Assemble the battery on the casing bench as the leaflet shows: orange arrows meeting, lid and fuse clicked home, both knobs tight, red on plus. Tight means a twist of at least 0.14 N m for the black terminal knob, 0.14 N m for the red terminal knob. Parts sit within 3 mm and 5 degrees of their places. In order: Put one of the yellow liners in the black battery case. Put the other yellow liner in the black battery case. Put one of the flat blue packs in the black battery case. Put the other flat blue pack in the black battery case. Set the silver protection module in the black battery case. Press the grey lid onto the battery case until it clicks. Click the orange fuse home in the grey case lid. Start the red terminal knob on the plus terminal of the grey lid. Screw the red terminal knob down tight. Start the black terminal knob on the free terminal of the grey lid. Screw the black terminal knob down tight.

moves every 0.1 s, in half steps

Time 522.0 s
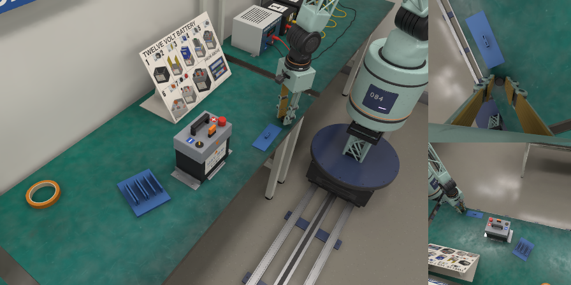C546 R578726505500600500459500591027e615531524

hold
hold
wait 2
R498478498
R494452496500496502500
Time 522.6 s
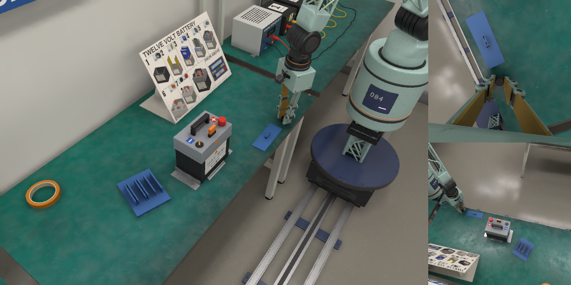C546 R577725505500600500459500591027e616530524

R487418489500484502500
R473402478500468502500
R458404464502448500500
R443422451502432498500
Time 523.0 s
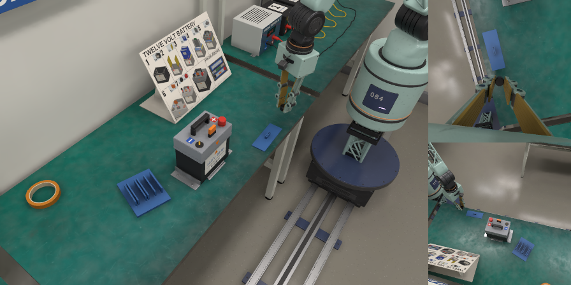C546 R572706500498600499440499580027e627520529

R433440442502422498500
R431450438500420500500
R428458434498418502500
R426464434498418502500
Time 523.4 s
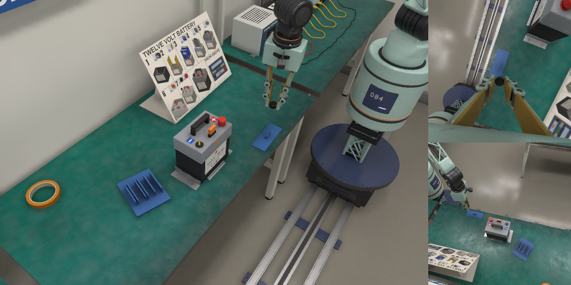C546 R558694488500600500406500534027e627522526

R424466432498420502500
R424468432498420502500
R426468432498420504500
R426468434498420504500
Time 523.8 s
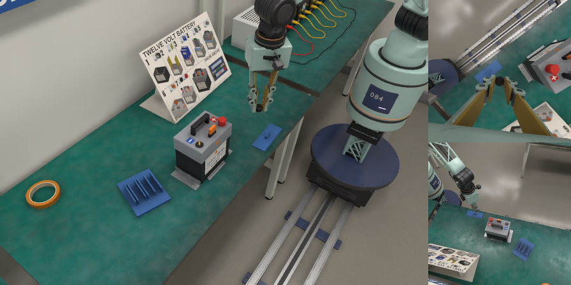C546 R542687474501600500403501476027e621528520

R426468432498420504500
R424470432498420502500
R424470434498422502500
R424470434498422504500
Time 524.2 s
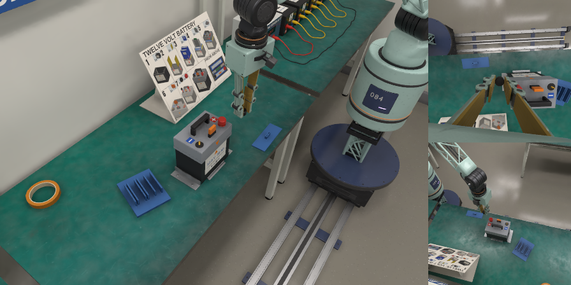C546 R527679460501600500432501427027e614537514

R424470432498422504500
R424472432498420504500
R424476432498420504500
R424480432498422504500
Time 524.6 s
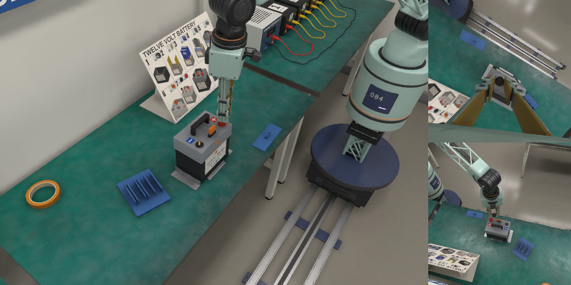C546 R511673446500600500483500401027e605549506

R424490432498430504500
R427506436498440502500
R443530449498456502500
R462548464498472502500
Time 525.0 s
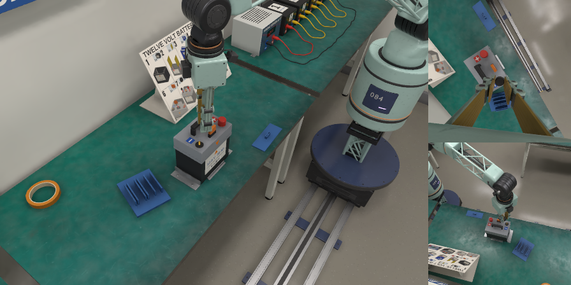C546 R497672434501600501527500404027e594569497

R481546481498486502500
R490532493498494502500
R498518500
R500506500
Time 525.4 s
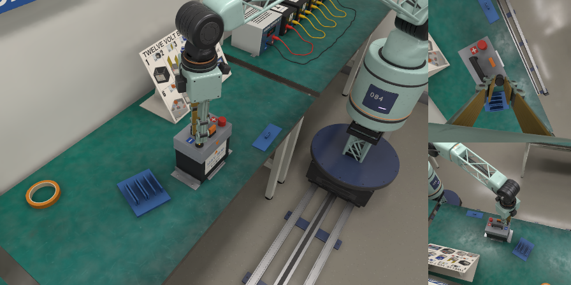C546 R494680431500600500533500406027e591575495

hold
hold
hold
hold
R500506500
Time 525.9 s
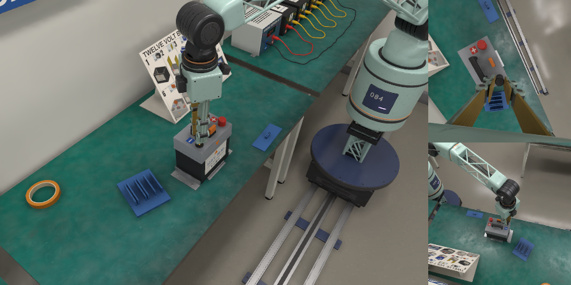C546 R494680431500600500533500406027e592574495

R500512500
R500518500
R502518500
R502518500
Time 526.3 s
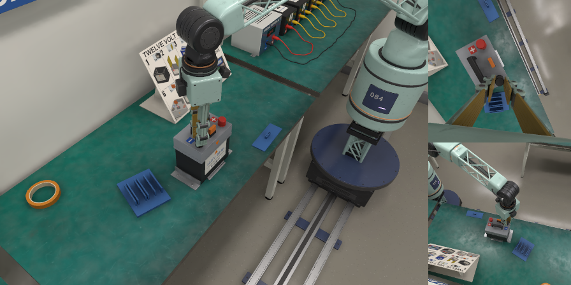C546 R494683431500600500533500406027e591575495

R500514500
hold
hold
R500506500500534500500
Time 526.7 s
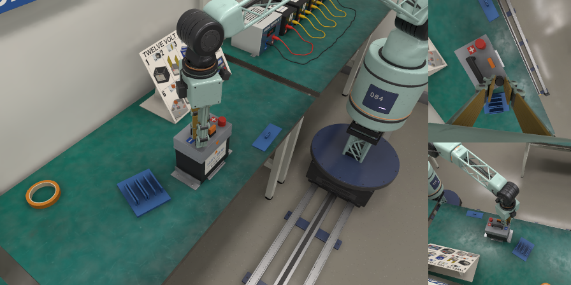C546 R494684431500600500533500406027e591576495

R500506500500568500500
R500506500500584500500
R500506500500584500500
R500506500500584500500
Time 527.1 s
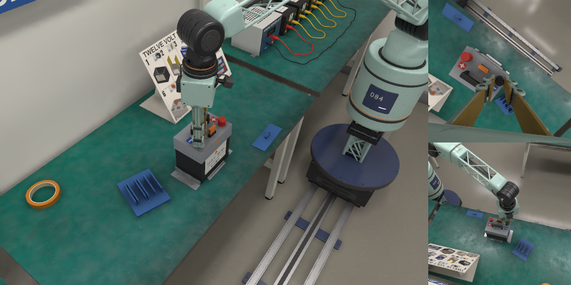C546 R494684431500600500479500402027e591575495

R500506500500584500500
R500506500500584500500
R500506500500584500500
R500506500500584500500
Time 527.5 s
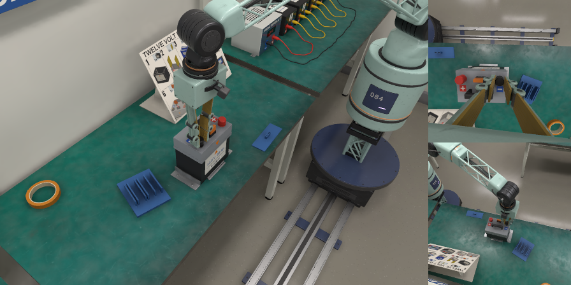C546 R494684431500600500427500432027e591575495

R500506500500584500500
R500506500500586500500
R500506500500584500500
R500506500500584500500
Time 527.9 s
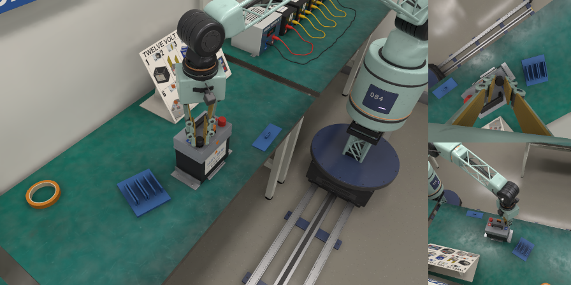C546 R494684431500600500401500487027e591575495

R500506500500584500500
R500506500500584500500
R500506502500586500500
R500506502500586500500
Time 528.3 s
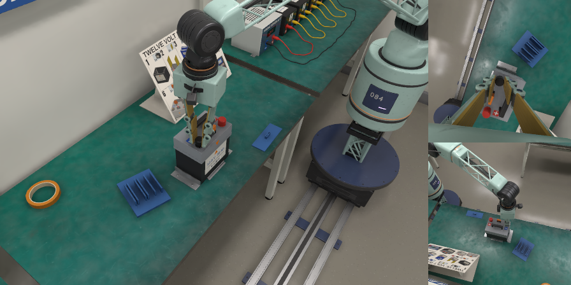C546 R494684431500600500411500546027e591576494

R500506500500584500500
R500506500500584500500
R500504500500584500500
R500504500500584500500
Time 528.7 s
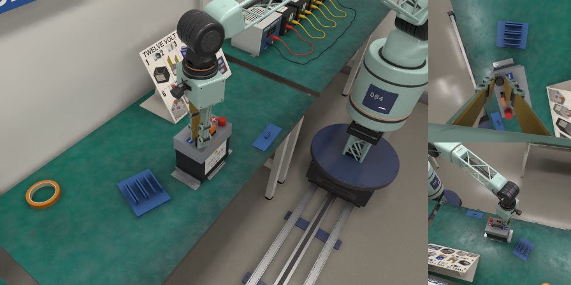C546 R494684431500600500454500589027e591576494

R500504500500584500500
R500504500500584500500
R500504500498586500500
R500504500498586500500
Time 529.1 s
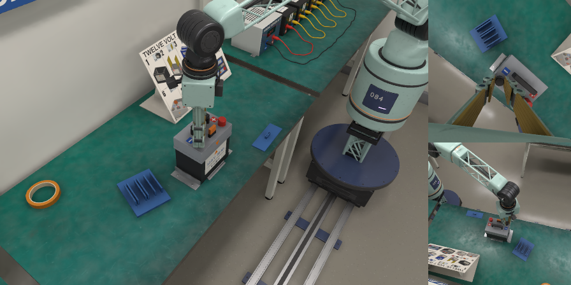C546 R494684431500600500514500599027e591576495

R500504500500584500500
R500504500500584500500
R500504500500584500500
R500504500500584500500
